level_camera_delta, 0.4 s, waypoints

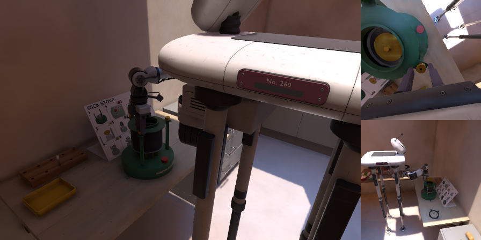R -152 475 883, 0 100 0, 53 0 -85, 36. Base. Camera 725, 1 44 90, 100 -3 0

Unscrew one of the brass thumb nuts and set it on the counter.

R500509500500500500500 B499500500
